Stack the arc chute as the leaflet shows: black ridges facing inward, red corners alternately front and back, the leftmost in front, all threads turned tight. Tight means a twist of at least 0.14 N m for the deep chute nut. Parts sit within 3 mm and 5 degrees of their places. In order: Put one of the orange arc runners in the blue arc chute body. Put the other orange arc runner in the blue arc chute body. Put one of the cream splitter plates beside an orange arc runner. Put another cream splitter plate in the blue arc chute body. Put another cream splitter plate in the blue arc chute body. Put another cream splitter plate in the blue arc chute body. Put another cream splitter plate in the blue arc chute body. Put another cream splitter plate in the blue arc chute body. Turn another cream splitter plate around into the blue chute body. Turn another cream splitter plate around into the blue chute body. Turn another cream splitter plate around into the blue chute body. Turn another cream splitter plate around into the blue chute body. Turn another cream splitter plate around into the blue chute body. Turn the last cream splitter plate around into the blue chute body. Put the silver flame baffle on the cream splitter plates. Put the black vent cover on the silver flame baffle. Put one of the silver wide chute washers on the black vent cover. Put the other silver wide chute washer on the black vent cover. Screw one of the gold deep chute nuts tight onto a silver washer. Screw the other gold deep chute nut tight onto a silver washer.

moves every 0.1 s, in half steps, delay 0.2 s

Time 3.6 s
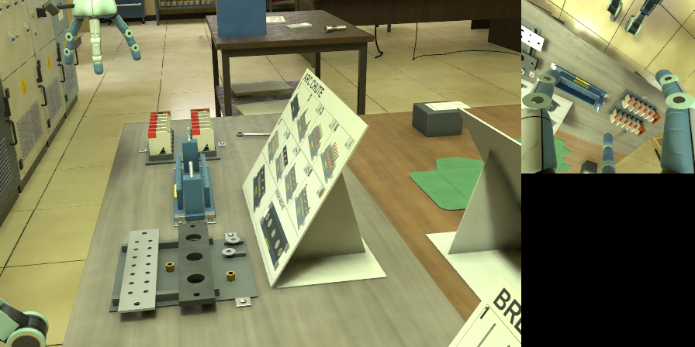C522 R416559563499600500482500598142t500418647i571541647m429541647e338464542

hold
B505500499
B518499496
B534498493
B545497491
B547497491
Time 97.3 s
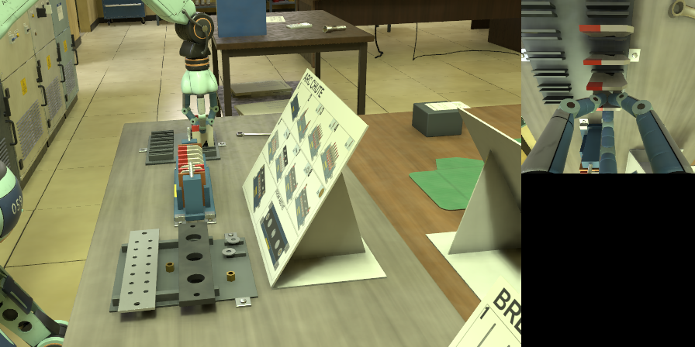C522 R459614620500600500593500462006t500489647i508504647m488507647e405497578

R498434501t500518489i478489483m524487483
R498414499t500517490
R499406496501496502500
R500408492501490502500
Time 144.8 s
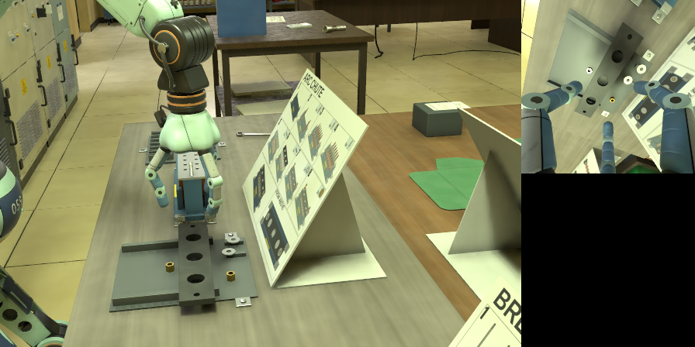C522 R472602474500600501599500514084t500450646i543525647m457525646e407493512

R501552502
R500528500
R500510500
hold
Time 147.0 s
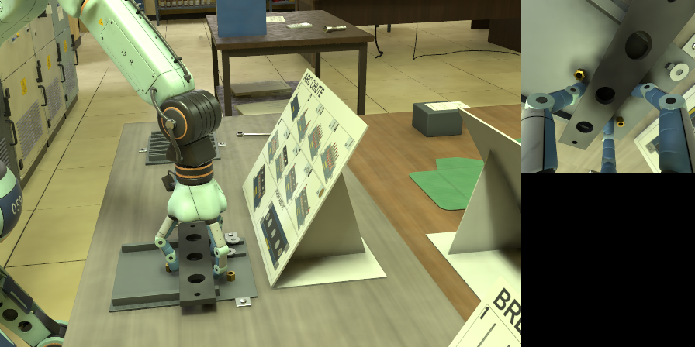C522 R474627470500600500599500514069t500456647i536522647m465522647e416508504

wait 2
R498482501
R499462502i496493499m504493499
R500442508
R502426514
R501408520i494495498m506495498
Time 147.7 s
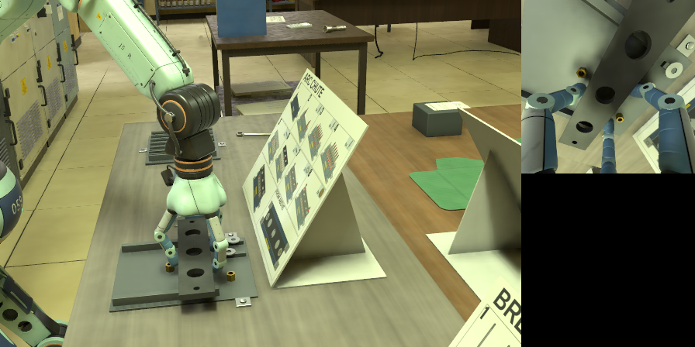C522 R473623470500600500599500514068t500456647i535522647m465522647e415506505

R502398529
R498404548
R494422568
R491454589
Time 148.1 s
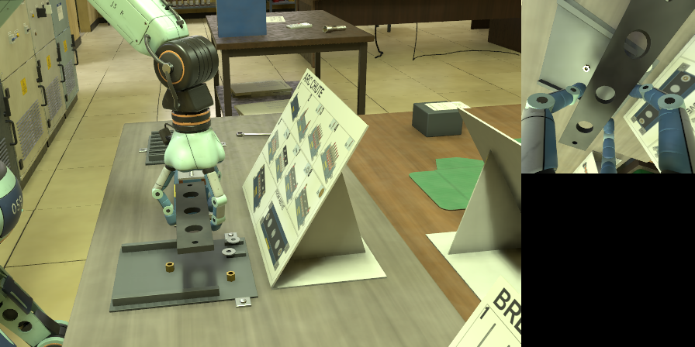C522 R474604475501600500599499514067t500456647i534521646m466522646e409495511

R489484605
R487496611i497495499m503494499
R487498611
R487500611
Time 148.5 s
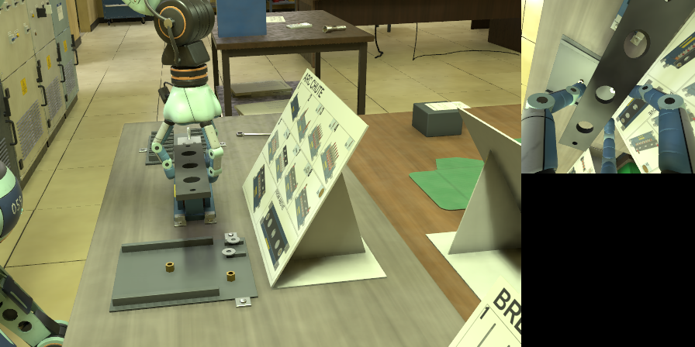C522 R472593494501600500599499514066t500456647i533521646m467522646e402485522

R487500613
R487500611
R485500612
R487498611m503493499
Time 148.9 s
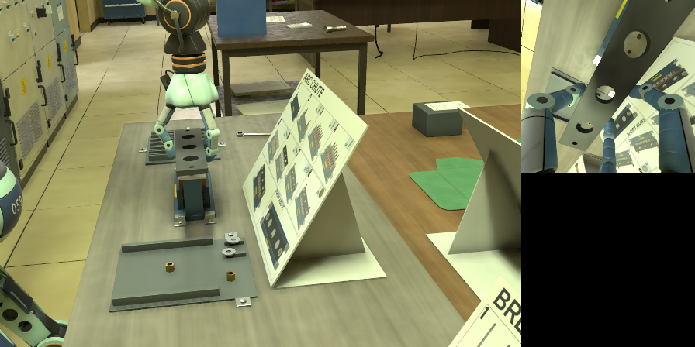C522 R468593518500600499599500514066t500456647i533521646m467522646e398480533

R487500605
R490502586
R493508564
R496520538i498495499m502493499
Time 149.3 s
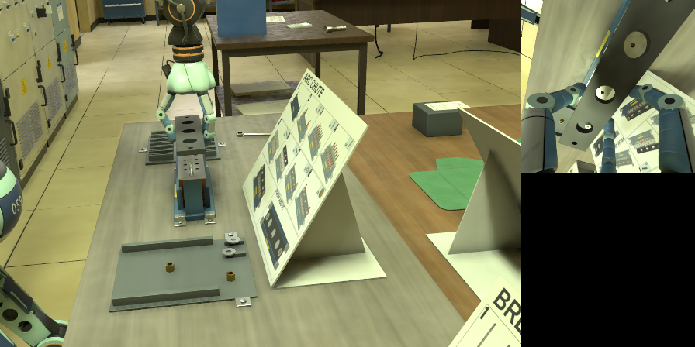C522 R465593543500600499599500514066t500456647i533521646m467521646e395477542

R500528515
R501520502
hold
hold
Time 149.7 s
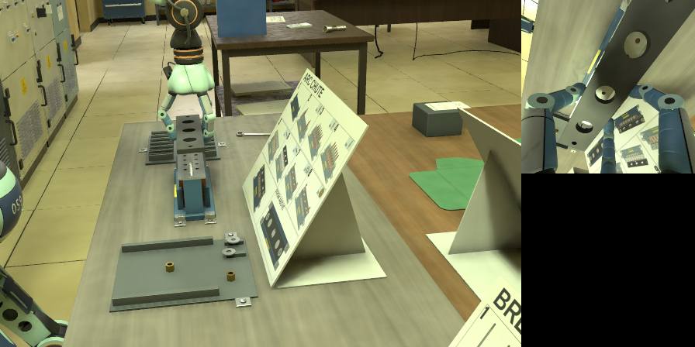C522 R464597552500600500599500514066t500456647i533521646m466521646e397479545

Rt500509498i499494500
R500500500502500499500
R498504499
R495508497502502501500
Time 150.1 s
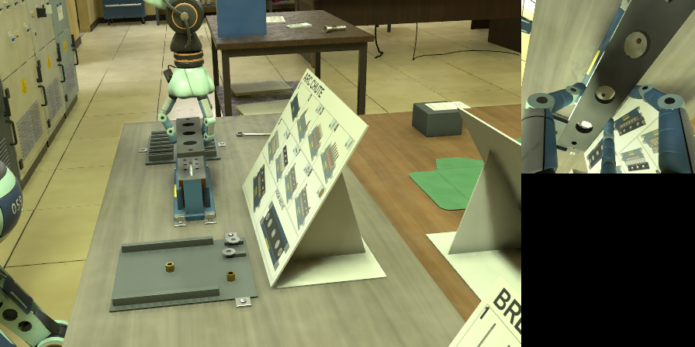C522 R463598552500600500599500514067t500455647i533521646m466521646e397479545

R498510499
R500510500502500499500
R500510500
R500508500
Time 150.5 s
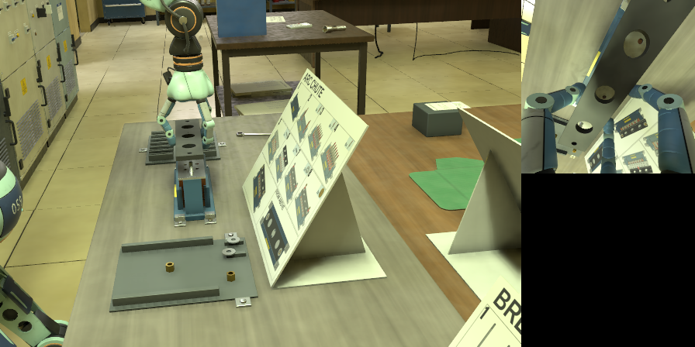C522 R463600552500600502599500513067t500455647i534521646m466521646e398480545

R500504500
hold
hold
R500510500
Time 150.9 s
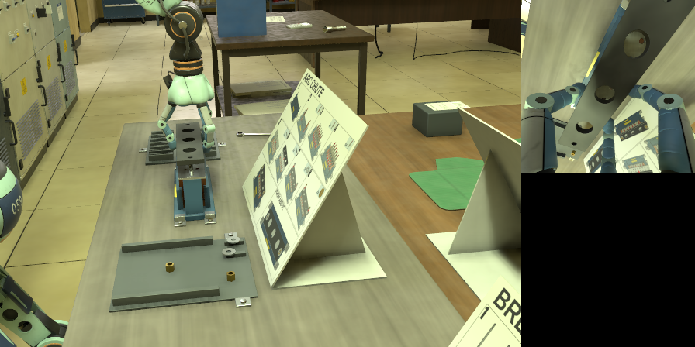C522 R463602552500600502599499513067t500455647i534521646m466521646e399480545

R500522500
R500526500
R500524500t500507499i500496500m502495500
R500516500t500502500i500499500m501498500
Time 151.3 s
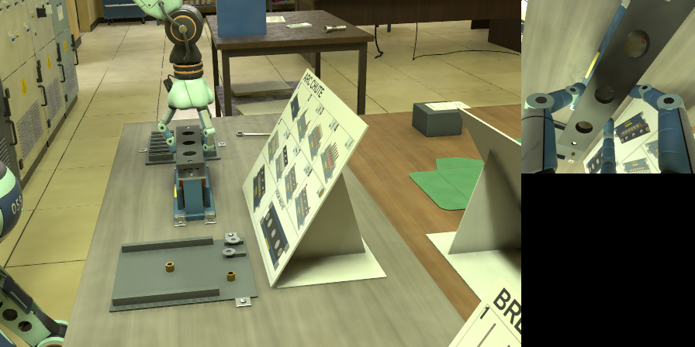C522 R463604552500600502599500513067t500455647i534521646m466521646e400481545

R500508500t500499500i501501500m499501500
Rt500497500i503502500m497502500
Rt500495500i505502500m495502500
Rt500493500i510504500m491504500
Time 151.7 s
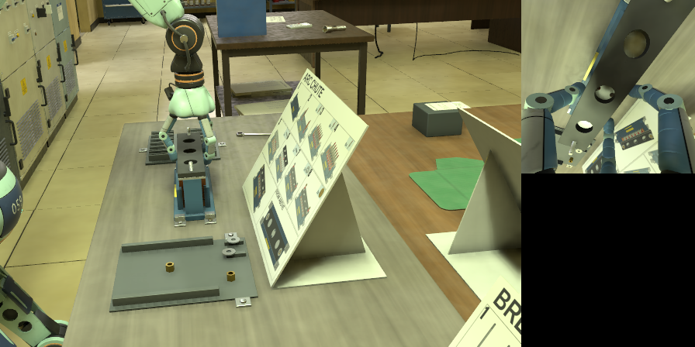C522 R463608552500600502599500513068t500454647i534521647m466521646e402483545

Rt500498500i507503500m493503500
hold
R500498500m498500500
R501484502498500501500i501500500
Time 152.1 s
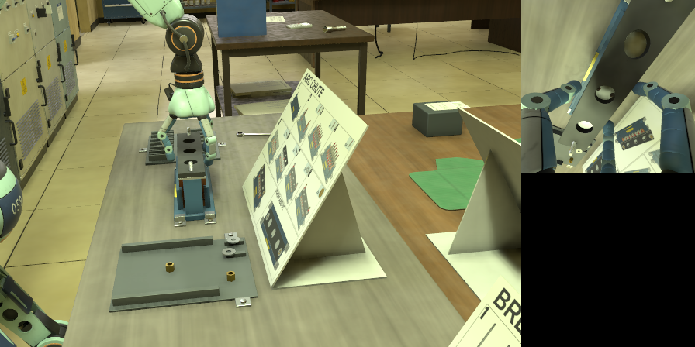C522 R463608552500600502599500513083t500448647i542525647m459525646e402483545

R501470502
R500468500498500501500
R499472498498500501500
R500484500
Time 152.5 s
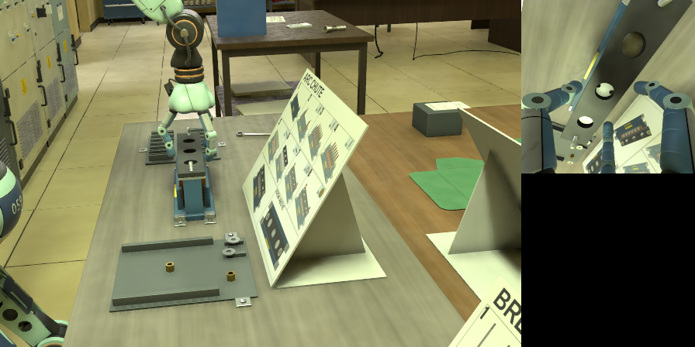C522 R463605552500600501599500513084t500449647i543525647m457525646e400481545

hold
hold
hold
Rt500499501i502501501m498501501
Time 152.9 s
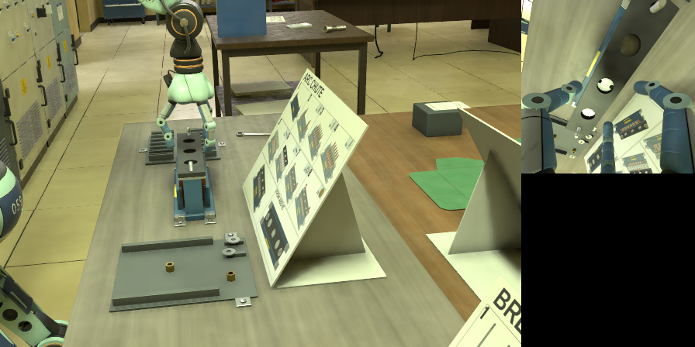C522 R463601552500600500599500513084t500449647i543525647m457525646e398480545

Rt500491502i508505502m492505502
Rt500481502i518510502m482510502
Rt500476500i522512500m477513500
Rt500478498i519511498m481511498
Rt500488498
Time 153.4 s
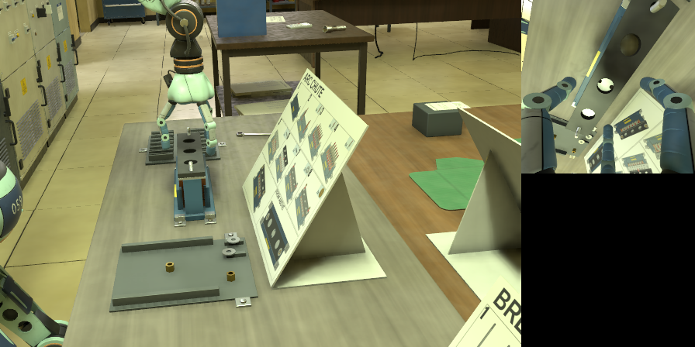C522 R463601552500600500599500513113t500435649i556533649m444532649e398480545

Rt500494498
hold
hold
R504498484500488500500t500513500i490494500m510494500
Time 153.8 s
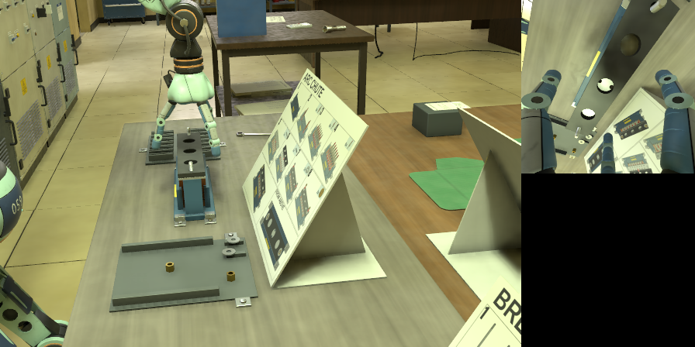C522 R463601552500600500599500513142t500418647i570541647m430541647e398480545

R510498466500474500500
R514496451500462500500t500511499i491495499m509495499
R517496441498454501500t500507499i492495499m509495499
R520494435498448501500t500505500i491495500m510494500
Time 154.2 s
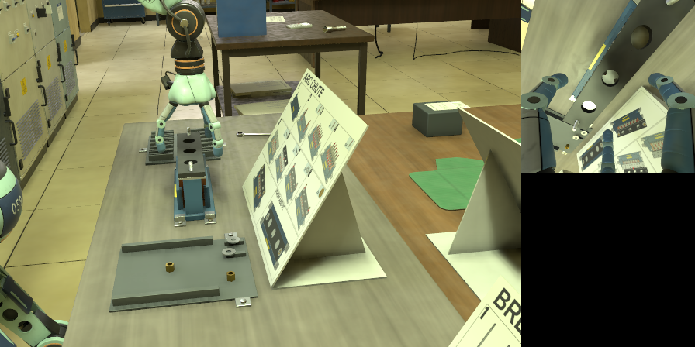C522 R464601547500600501596500527125t500430647i561535647m439535647e399480544

R520494428500442500500t500505500i490494500m511494500
R520494422499440498500t500505500i490494500m511494500
R523494417498436499500t500507500i490494500m511494500
R523494417498434501500t500508500i490494500m511494499
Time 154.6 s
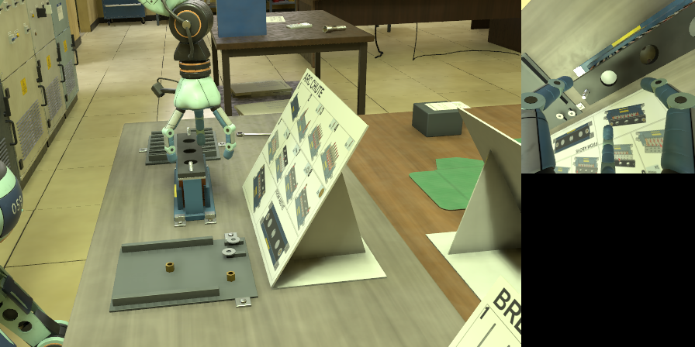C522 R469599532500600501577500563103t500437646i551529647m451529647e401482538

R524494419498434501500t500509500i490494497m510494495
R525494417498434501500t500509500i490494492m510494490
R523492417500436500500t500509500i490494489m511493488
R522494420500436500500t500511495i489494489m510494491
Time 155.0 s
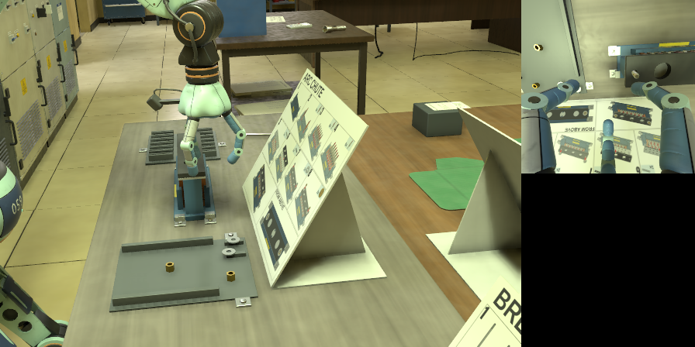C522 R475598514500600500537500593076t500447646i538522645m464521643e404485531

R522494420498434499500t500512492i490495493m510494495
R523498423498438499500t500512490i491495497
R520504428498444501500t500513491
R517516440498452501500t500510494m502499500
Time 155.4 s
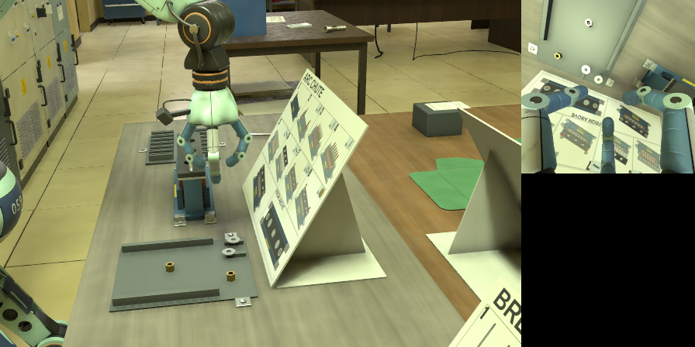C522 R480597496500600500489500599046t500462640i525514633m477513633e408490522

R514528453499462498500t500507497
R509542471499476498500t500505499
R505554486500488500500t500499501i499499499
R503560495t500495501i496498498m504498498
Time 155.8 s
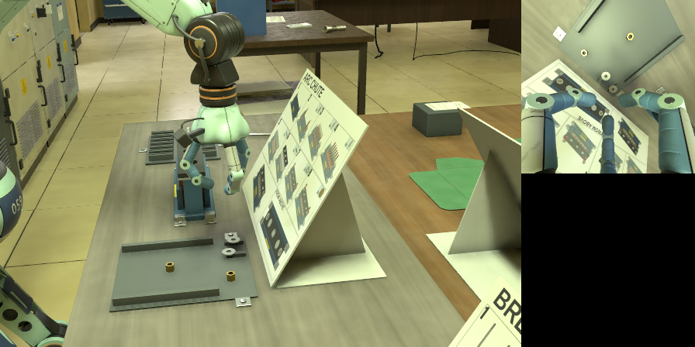C522 R484601484500600501457499590033t500474633i520512633m480512632e412497515

R501560498498498499500t500502500i499500500m501500500
R501556498i501501501
R500552500t500505499i502501501m498501501
R500544500
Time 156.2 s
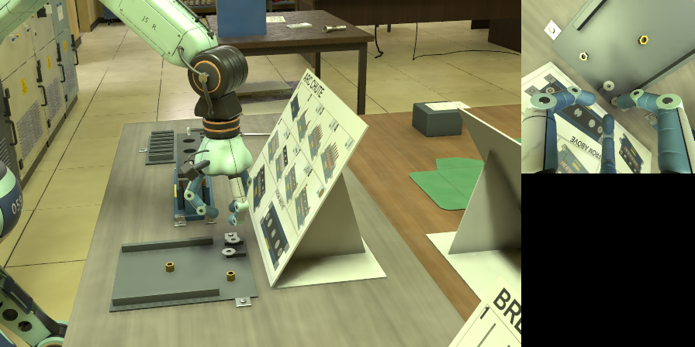C522 R484614482500600500453500588030t500474633i518511632m481511632e416504513

R500536500
R500520500
hold
hold
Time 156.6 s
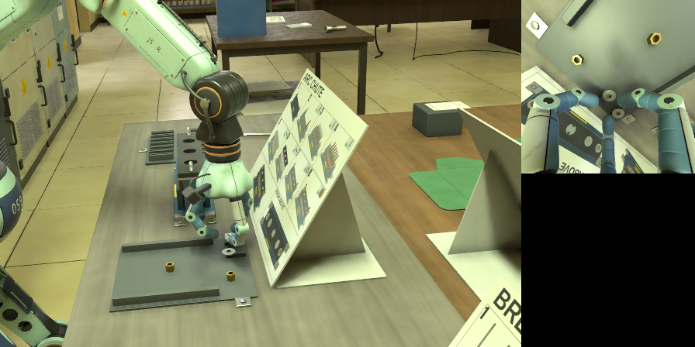C522 R484623482500600500453500588030t500477633i520512633m480512632e419509511

R500500500
hold
R501510502500510500500
R501524504502526499500
R501532504502528499500
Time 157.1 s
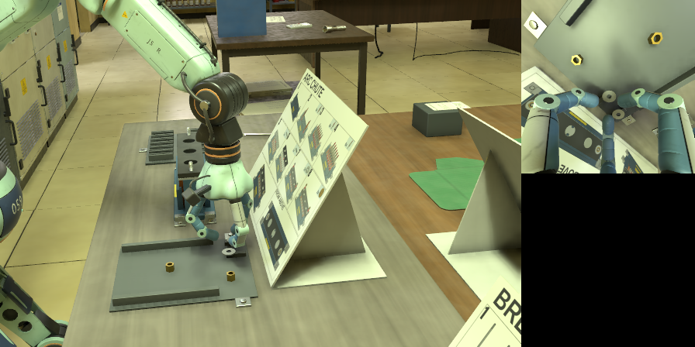C522 R484624482500600500454500589030t500477633i520512633m480512632e419510511

R501532502500518500500
R501520502t500505500i496497500m504498500
R498510501
R498502501t500504500i495497500m504497500
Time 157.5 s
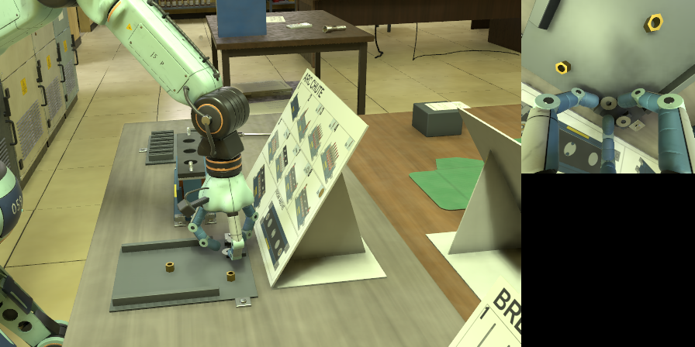C522 R484630483500600500469500595030t500477633i520512633m480512632e421513511

Rt500504500i495498500m504497500
Ri495498500m504497500
Rt500504500i495497500m504498500
Rt500500499i498499499m502499499
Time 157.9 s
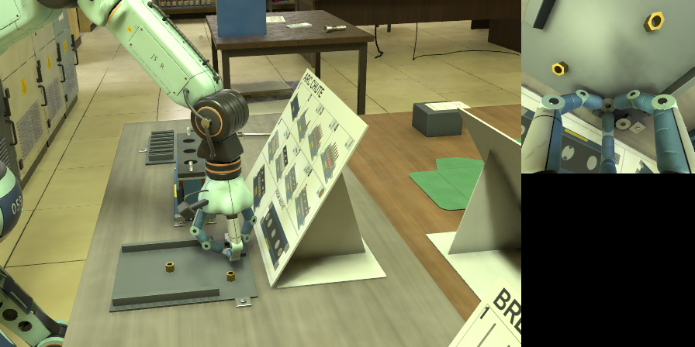C522 R484631483500600500469500595018t500483633i514508633m485508633e421514511

Rt500502497i496497496m505498496
Ri495497496m505497496
Rt500503498
Rm505498497
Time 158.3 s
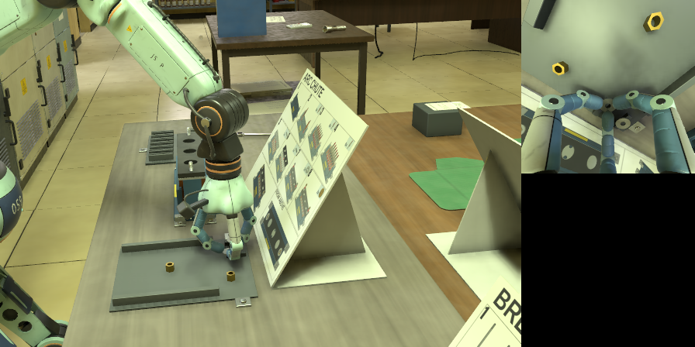C522 R484631483500600500469500595017t500483632i514508633m485508633e421513511

hold
hold
R500486500
R500468500
R500446500
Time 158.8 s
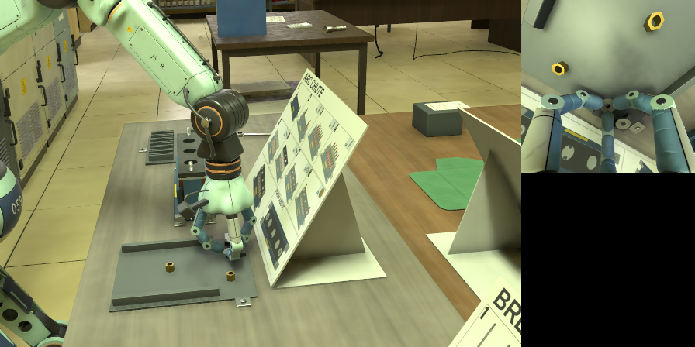C522 R484630483500600500469500595017t500483632i514508633m485508633e421513511

R500430500
R500410500
R497400503501502502500
R490400517501510502500
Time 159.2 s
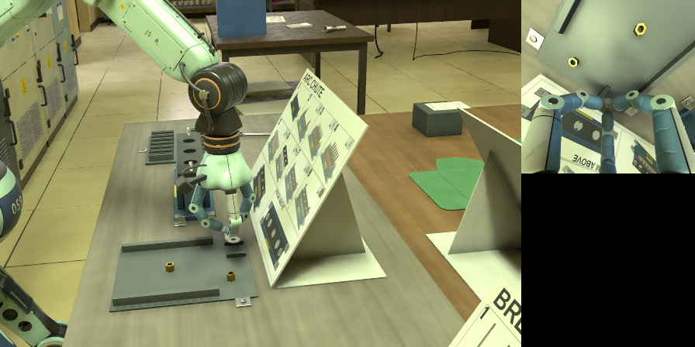C522 R484617483500600500469500595017t500483632i514508633m485508633e418507512

R483410538500518500500
R472442566500528500500
R461474587501540502500
R456492599501544502500
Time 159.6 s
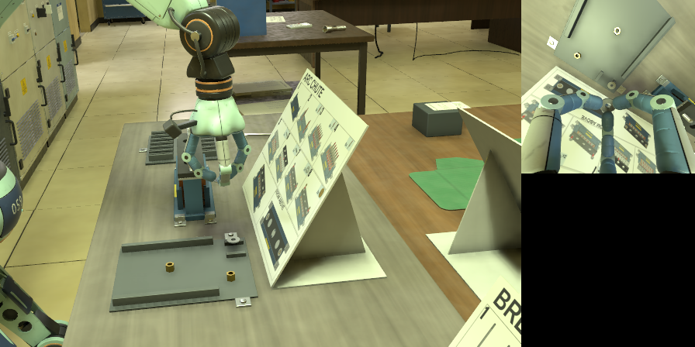C522 R481597489501600500479500598017t500483632i514508633m485508633e410494517

R455498601502546501500
R456500597502546499500
R458500590502542499500
R465502578502536501500
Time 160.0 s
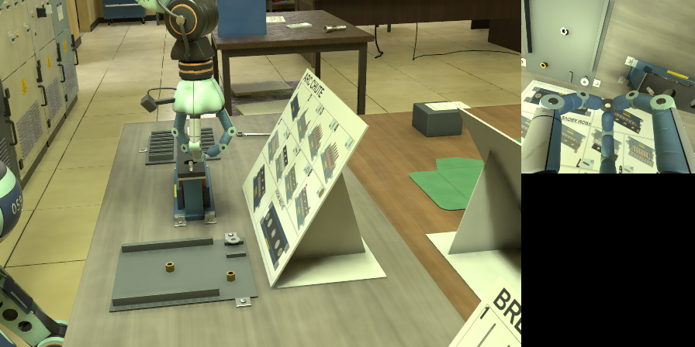C522 R471595510500600500513500599017t500483632i514508633m485508633e402484528

R474508559501526502500
R486520533501516502500
R495528512m505497496
R499520502
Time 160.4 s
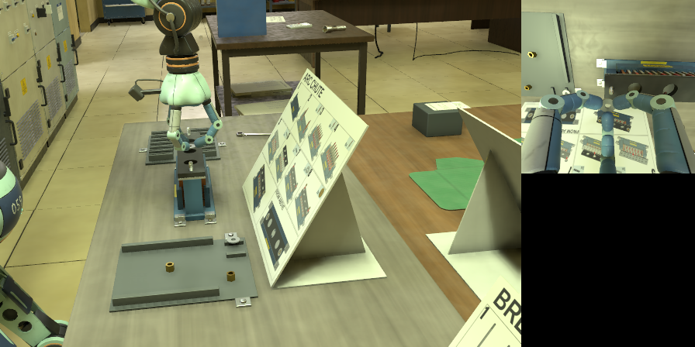C522 R464596525500600499536501593017t500483632i514508633m485508633e396478535

R502506499502500499500
hold
R500500500
R500502500
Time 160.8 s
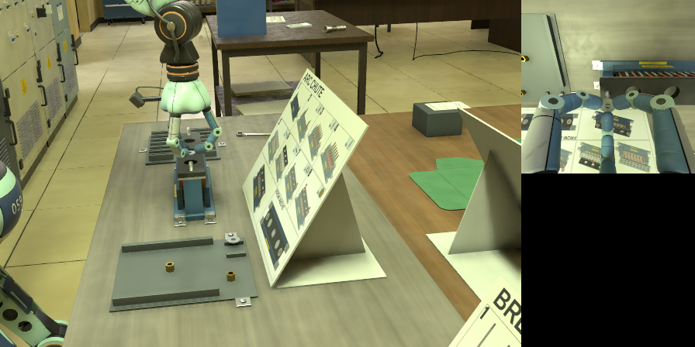C522 R464599526500600500538500593017t500483632i514508633m485508633e398480535

R500510500
R499518498
R499520498
R500516500
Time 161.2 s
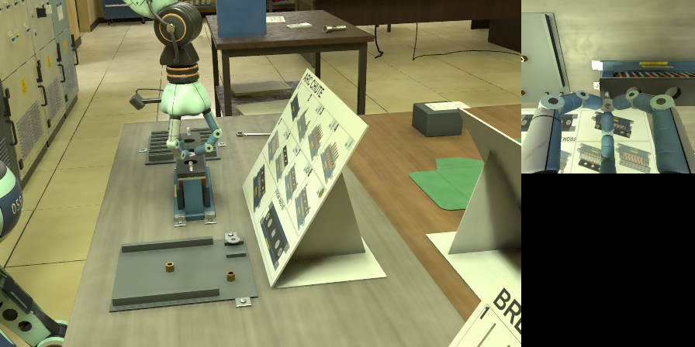C522 R464601526500600500538500593017t500483632i514508633m485508632e398480535

R500512500
R500510500
R500506500
hold
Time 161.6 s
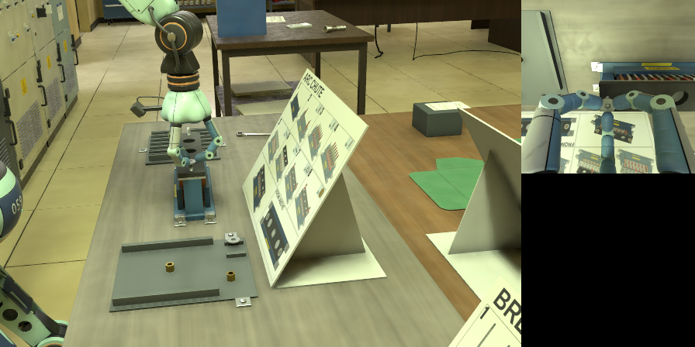C522 R464604526500600500538500593017t500483632i514508633m485508632e400481535

hold
R500512500
R500520500t500502499i497498497m504498497
R500516500t500501500i499499499m502499499
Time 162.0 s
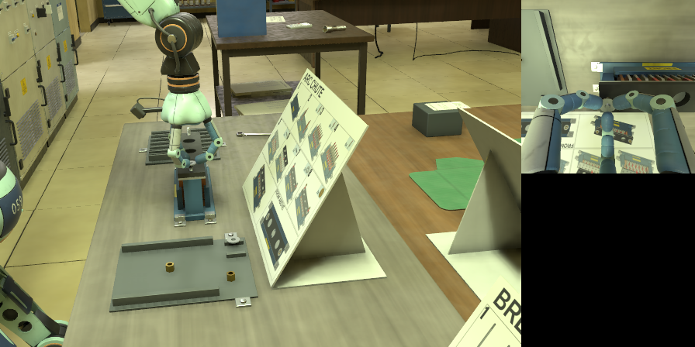C522 R464605526500600500538500593017t500483633i514508633m485508632e401482535

R500506500t500499500i501501500m499501500
R500502500t500497500i503502500m497502500
Rt500494499i505503500m495503500
Rt500495500i505503500
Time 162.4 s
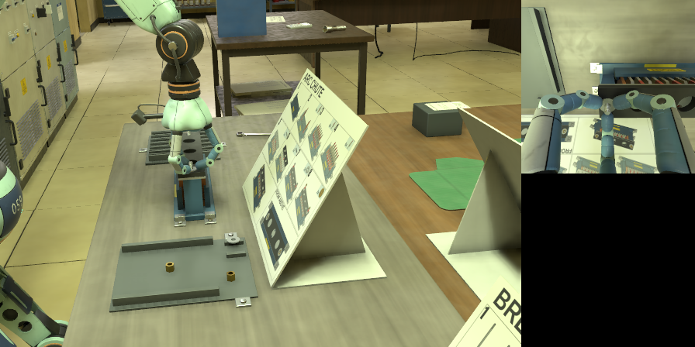C522 R464608526500600500538500593018t500482633i514508633m485508632e402483535

Rm497502500
R500496500
R500476500
R501456498500498500500
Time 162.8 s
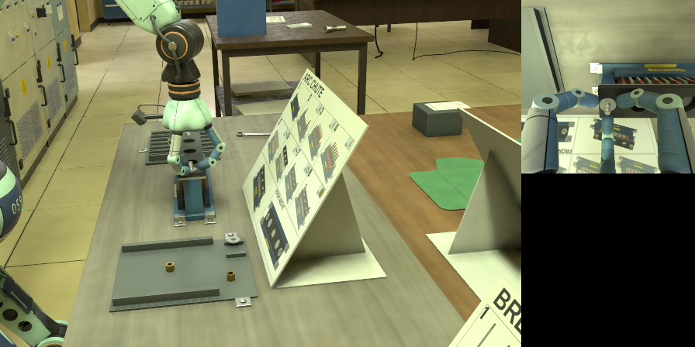C522 R464608526500600500538500593029t500477633i519511633m480511632e403483535

R508448483500492500500
R522448465500484500500
R542470439500472500500
R556492416498462501500
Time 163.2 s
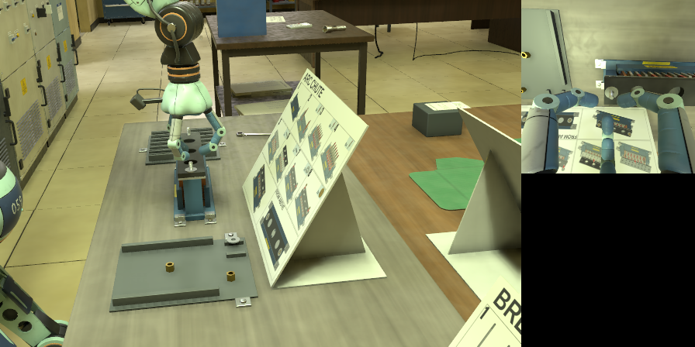C522 R465598523500600500534500594030t500476633i520511633m480511632e399480535

R564500406498458501500
R560504409500458500500
R551520420500462500500
R542542435498470499500
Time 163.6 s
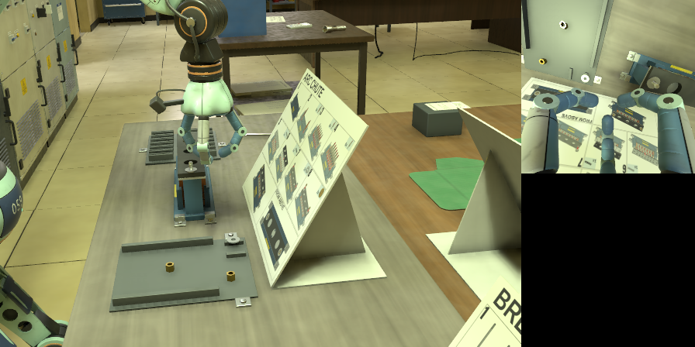C522 R478596506500600500506500600030t500476633i520511633m480511632e405486527

R525562462498482499500
R510576485
R503580497
R501576502499500498500
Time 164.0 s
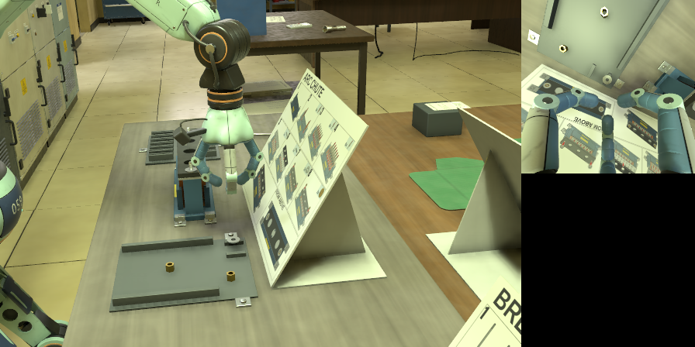C522 R485606494499600500486500599030t500476633i520511633m480511632e414498519

R501564502
R500550500
R500526500
R500506500
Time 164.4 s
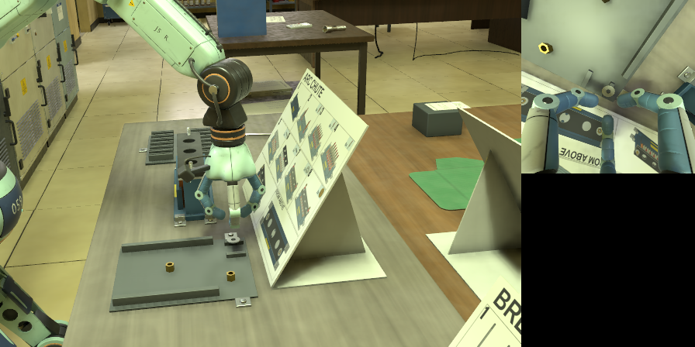C522 R486622494500600500486500599030t500476633i520511633m480511632e419506517

hold
hold
R498518501
R498534501
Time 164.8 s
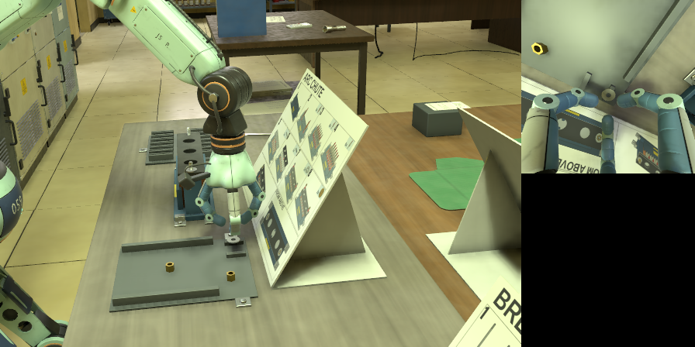C522 R486624494500600500486500599030t500476633i520511633m480511632e420508517

R500534500
R500524500
R500514500
R500504500
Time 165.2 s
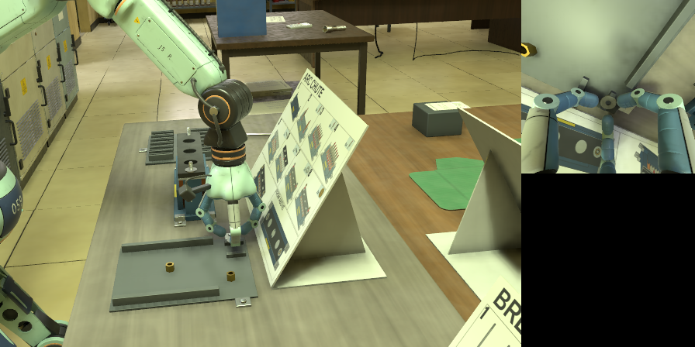C522 R485630494500600500486500599030t500476633i520511633m480511632e422511517

hold
Rt500506500i496498500m504498500
hold
Rt500505500i496498500m504498500
Rt500504500i500500499m504498500
